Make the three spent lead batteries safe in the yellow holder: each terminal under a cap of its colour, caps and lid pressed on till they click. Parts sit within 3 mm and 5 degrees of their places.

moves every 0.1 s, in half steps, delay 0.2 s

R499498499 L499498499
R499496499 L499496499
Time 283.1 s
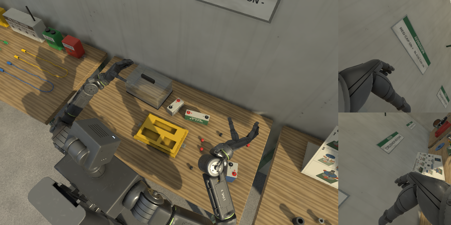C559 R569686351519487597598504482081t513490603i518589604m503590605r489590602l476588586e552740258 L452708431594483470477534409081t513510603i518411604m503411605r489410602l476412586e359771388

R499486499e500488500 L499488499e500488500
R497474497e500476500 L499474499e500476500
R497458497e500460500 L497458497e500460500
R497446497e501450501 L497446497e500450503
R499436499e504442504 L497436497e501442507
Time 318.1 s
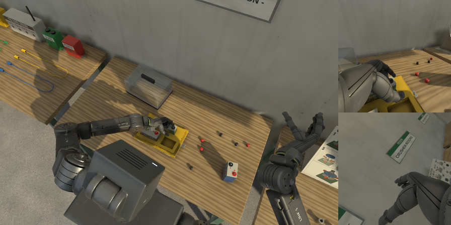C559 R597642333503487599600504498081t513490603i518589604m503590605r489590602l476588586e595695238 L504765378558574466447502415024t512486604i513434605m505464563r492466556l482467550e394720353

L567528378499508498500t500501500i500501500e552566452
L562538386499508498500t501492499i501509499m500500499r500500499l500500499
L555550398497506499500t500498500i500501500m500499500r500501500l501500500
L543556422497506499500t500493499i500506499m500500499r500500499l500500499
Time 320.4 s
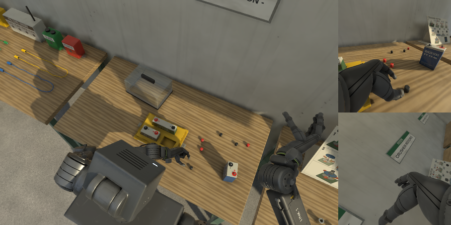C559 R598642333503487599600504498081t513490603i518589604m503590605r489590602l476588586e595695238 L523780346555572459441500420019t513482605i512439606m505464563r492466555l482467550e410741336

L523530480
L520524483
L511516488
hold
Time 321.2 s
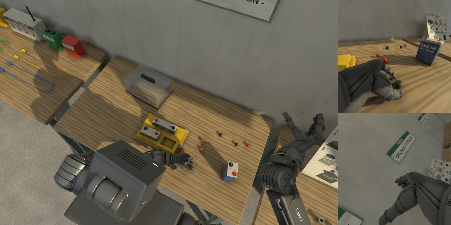C559 R598642333503487599600504498081t513490603i518589604m503590605r489590602l476588586e595695238 L529788341556572459441500420019t513482605i512439606m505464563r492466555l482467550e416745331

Lt500495500i501507500
Lt500495500i501507500
Lt500495500i501507500
Lt500499499
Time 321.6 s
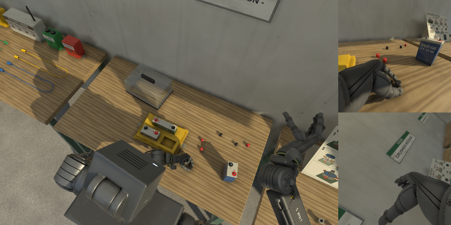C559 R598642333503487599600504498081t513490603i518589604m503590605r489590602l476588586e595695238 L529788341556572459441500420009t513477605i513447606m505464563r492466555l482467550e416745331

Lt500495498i501507497m500500499l500500499
Lt500493498i501507497m500500497r500500498l500500498
Lt501490498i501507497
Lt501491498i501507498m500500497r500500497l501500498
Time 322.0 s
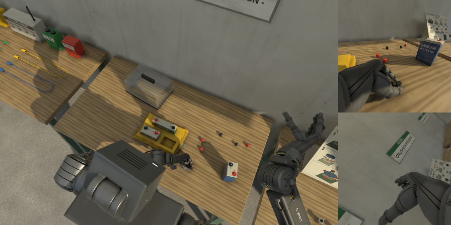C559 R598642333503487599600504498081t513490603i518589604m503590605r489590602l476588586e595695238 L529788341556572459441500420006t513476605i513451606m505463563r492466555l482467550e416745331

Lm500500497l501500498
Lr500500498
Lm500500497r500499498l500500498
Lt501494499i501506498
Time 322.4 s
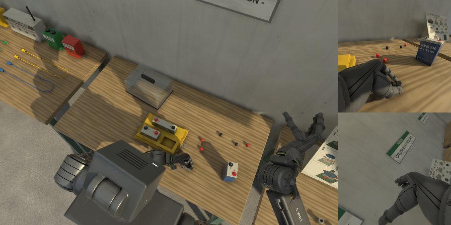C559 R598642333503487599600504498081t513490603i518589604m503590605r489590602l476588586e595695238 L529788341556572459441500420005t513474605i513451606m505463559r492466552l482467548e416745331

L497486502500496500500m500500499l500499499
L492464510500490500500
L482442528500484500500m500500501
L469428556500476500500e471490507
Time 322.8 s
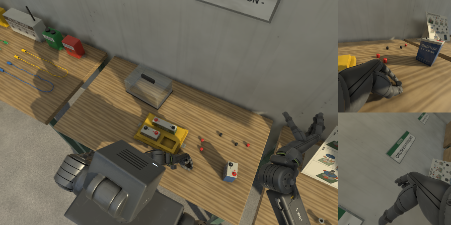C559 R598642333503487599600504498081t513490603i518589604m503590605r489590602l476588586e595695238 L529787341556572459441500419005t513475605i513451606m505463556r492466550l482466546e416745331

L457428580500472500500
L450434599500468500500
L444444609502468499500
L442452613501468497500
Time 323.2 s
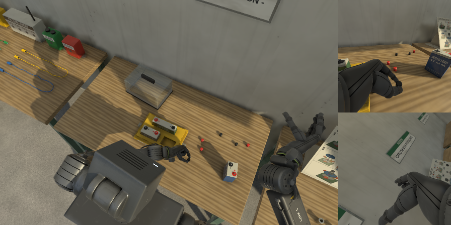C559 R598642333503487599600504498081t513490603i518589604m503590605r489590602l476588586e595695238 L524776351561572467452500412005t513475605i513451606m505463557r492465550l482466546e412744331

L442458616502468499500t501493498i501507498
L442462616500468500500t501492498
L444466612500468500500m500500499e480478525
L445474607500470500500i501508498
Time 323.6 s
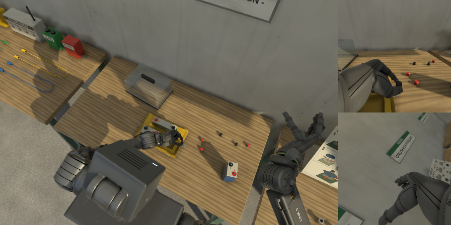C559 R598642333503487599600504498081t513490603i518589604m503590605r489590602l476588586e595695238 L515768370566572478469500405005t513475605i513451606m505463557r492465550l482466546e407740335

L455486589500474500500t501493498i501507498
L466504565500480500500t501494498
L479512537502486499500
Li501506498m500500501
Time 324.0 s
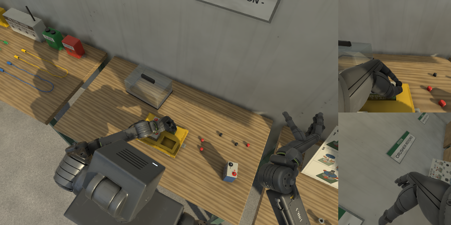C559 R598642333503487599600504498081t513490603i518589604m503590605r489590602l476588586e595695238 L507765387569572489484499401005t513474605i513451606m505463556r492465550l482466546e404737338

L494504506
hold
hold
hold
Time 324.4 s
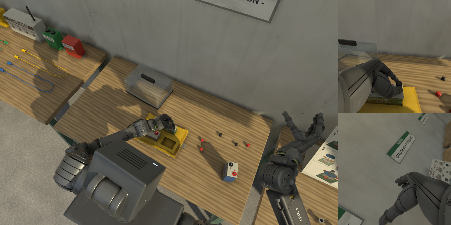C559 R598642333503487599600504498081t513490603i518589604m503590605r489590602l476588586e595695238 L505766390569572492489500401005t513475604i514451606m505463557r492465550l482466546e404737338

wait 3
L498500497
L498502497
L499504498
L499506498
L499508498
L499508498
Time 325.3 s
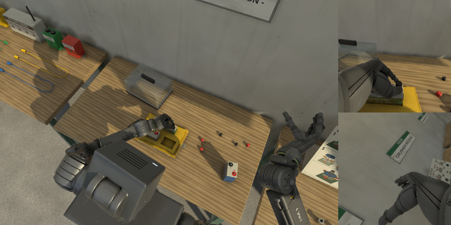C559 R598642333503487599600504498081t513490603i518589604m503590605r489590602l476588586e595695238 L505767390569572493489500401005t513475604i514451606m505463557r492465550l482466546e404738337

L497508499
L497506499
L497506499
hold
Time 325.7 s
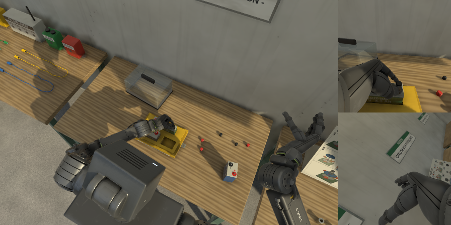C559 R598642333503487599600504498081t513490603i518589604m503590605r489590602l476588586e595695238 L506768390569572492489500401005t513475604i514451606m505463557r492465550l482466546e404738337

hold
hold
L499500498
hold
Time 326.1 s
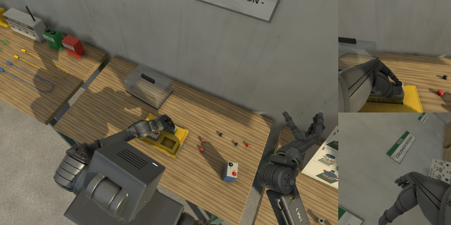C559 R598642333503487599600504498081t513490603i518589604m503590605r489590602l476588586e595695238 L505769390569572492489500401005t513475604i514451606m505463557r492465550l482466546e404738337

hold
hold
Lt501495499i501505499
Lt500498500i500502500
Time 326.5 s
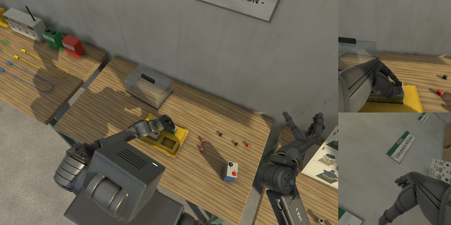C559 R598642333503487599600504498081t513490603i518589604m503590605r489590602l476588586e595695238 L506769390569572492489500401005t513475604i514451606m505463557r492465550l482466546e404738337

Lt500501500i500499500
Lt500501500
Lt500502500i500498500
Lt500502500i499498500
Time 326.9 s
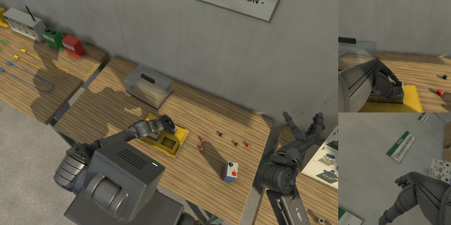C559 R598642333503487599600504498081t513490603i518589604m503590605r489590602l476588586e595695238 L506769390569572492489500401007t513476605i513450606m505463557r492465550l482466546e404738337

Lt500505500i499493500m500500501r500500501l500500501
Lt500505500i499492499m500500502r500500502l500501502
Lt500502500i500494499l500501502
Lm500500502r500500502l500501502
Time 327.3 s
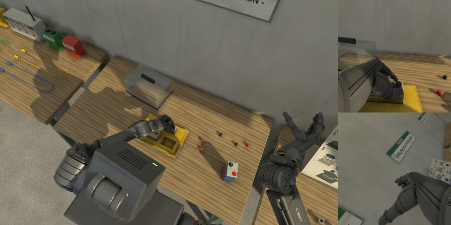C559 R598642333503487599600504498081t513490603i518589604m503590605r489590602l476588586e595695238 L506769390569572492489500401013t513479605i513445606m505463558r492466551l482466546e404738337

L497498499m500500502
L497488499r500500502l500500501
L496478498m500500502l501500501
L497474495l501500501
L498476489r500500501
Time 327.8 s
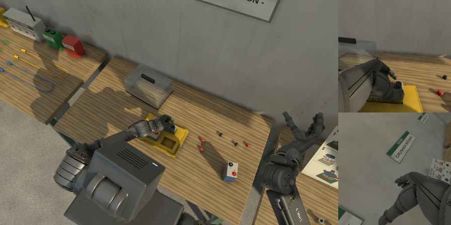C559 R598642333503487599600504498081t513490603i518589604m503590605r489590602l476588586e595695238 L506769390569572492489500401016t513481605i513441605m505463561r492466554l482467549e404738337

L498484482l500500501
L497490473
L496498472
L497502473
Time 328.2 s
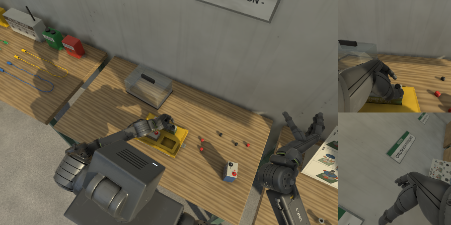C559 R598642333503487599600504498081t513490603i518589604m503590605r489590602l476588586e595695238 L505765389569572493489500401016t513481605i513441605m505463562r492466555l482467550e404738337

L496506483
L499510491
L498510497
L499510498
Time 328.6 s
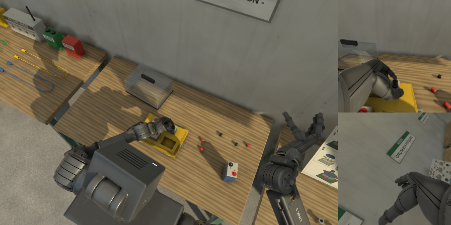C559 R598642333503487599600504498081t513490603i518589604m503590605r489590602l476588586e595695238 L505765385569572493489500401016t513481605i513441605m505463562r492466555l482467550e403739334

L497510499
L499512498
L499514498498500501500i499500500
L499518498
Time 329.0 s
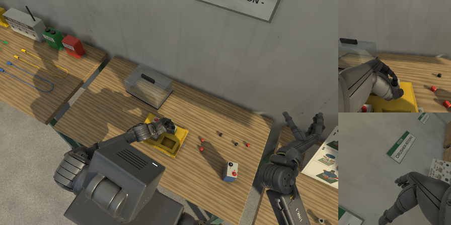C559 R598642333503487599600504498081t513490603i518589604m503590605r489590602l476588586e595695238 L505767385569572493489501401016t513481605i513441605m505463562r492466555l482467550e403739334

L499520498
L499522498i498500501
hold
hold
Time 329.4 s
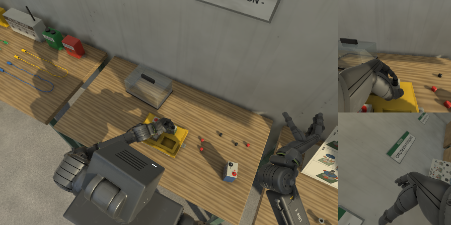C559 R597641333503487599600504498081t513490603i518589604m503590605r489590602l476588586e595695238 L505767385570571493489501401016t513481605i514442605m505463562r492466555l482467550e403739333

hold
hold
L502496496i496498501e499494513
L502468496
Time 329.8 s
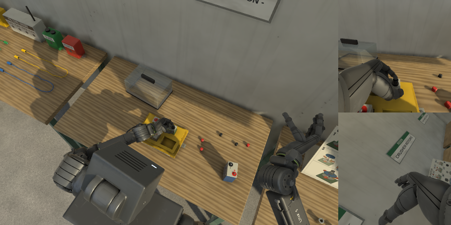C559 R597641332503487599600504498081t513490603i518589604m503590605r489590602l476588586e595695238 L505767385570571494489502401015t513481605i515442605m505463562r492466555l482467550e403739333

L501436497i496498500
L500408500i498500499
L496408498i500501499
L497424495i501501500
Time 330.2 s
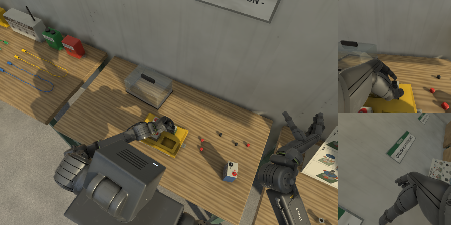C559 R598642334503487599600504498081t513490603i518589604m503590605r489590602l476588586e595695238 L505762385569572493489500401016t513481605i512440606m505463562r492466555l482467550e402738335

L498454497i501501500
hold
hold
hold
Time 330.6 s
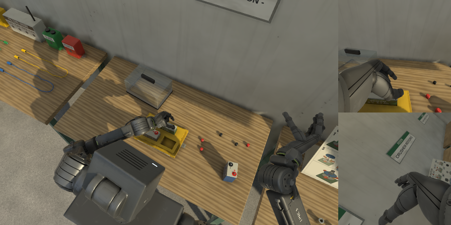C559 R597641333503487599600504498081t513490603i518589604m503590605r489590602l476588586e595695238 L505750385569572492489500401016t513481605i513441606m505463562r492466555l482467550e402736339

hold
hold
B501503500
B502512500
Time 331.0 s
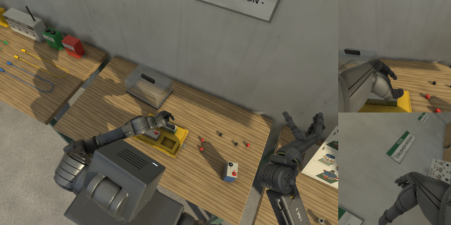C559 R598642333503487599600504498081t513490603i518589604m503590605r489590602l476588586e595695238 L505750385569572492489500401016t513481605i513441606m505463562r492466555l482467550e402736340

B505524500
B508536500
B510547501
B512556501
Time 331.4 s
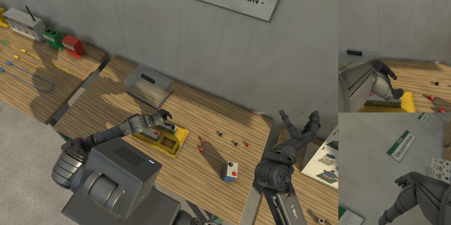C559 R594642336503487599600505498081t513490603i518589604m503590605r489590602l476588586e591695241 L501750388569572492489500401016t513481605i513441606m505463562r492466555l482467550e398736343

B513561500
B513564500
B513563501
B513560501
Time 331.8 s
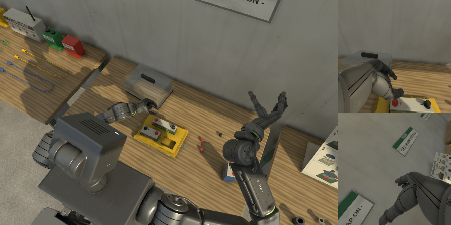C559 R573642353503487599600504498081t513490603i518589604m503590605r489590602l476588586e574695256 L481750405569572492489500401016t513481605i513441606m505463562r492466555l482467550e380735357

B512555500
B510547500
B508536500
B505524501
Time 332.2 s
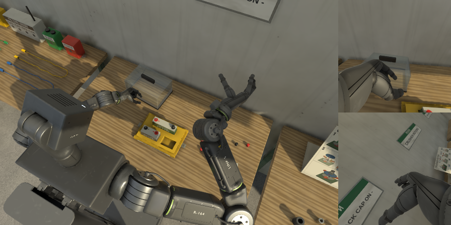C559 R553641370502487599600504498081t513490603i518589604m503590605r489590602l476588586e553695273 L461750421569572492489500401016t513481605i513441606m505463562r492466555l482467550e360736374

B502511500
hold
hold
hold
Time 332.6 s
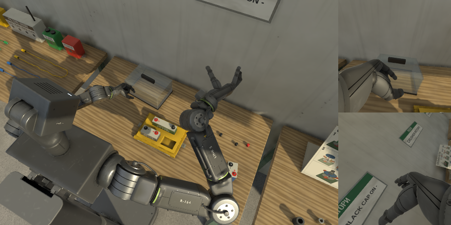C559 R545641376502487599600504498081t513490603i518589604m503590605r489590602l476588586e544695280 L453750427569572492489500401016t513481605i513441606m505463562r492466555l482467550e351736381

hold
hold
hold
hold
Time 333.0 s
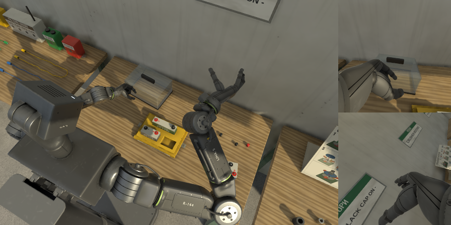C559 R547642374502487599600504498081t513490603i518589604m503590605r489590602l476588586e545695280 L455750426569572492489500401016t513481605i513441606m505463562r492466555l482467550e352736381

hold
hold
hold
hold
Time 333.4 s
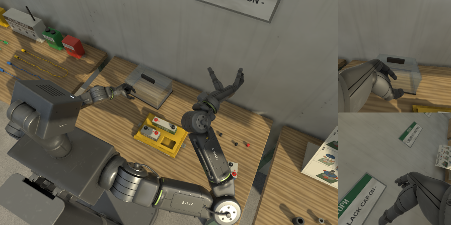C559 R547642375502487599600504498081t513490603i518589604m503590605r489590602l476588586e544695280 L454750426569572492489500401016t513481605i513441606m505463562r492466555l482467550e351736381

hold
Rm500497500
Ri498500500m500480498r500487501l500496502
Ri496500500m501457483r500463494l502476506
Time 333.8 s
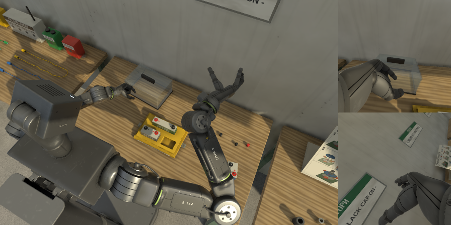C559 R547642375502487599600504498081t513490603i518589604m503590605r489590602l476588586e544695280 L454750426569572492489500401016t513481605i513441606m505463562r492466555l482467550e351736381

Ri496500500m502454463r502448471l505451493
Ri497500500m501472464r502460456l506451469
Rm501490478r502484464l504473462
Rr501497484l501494472
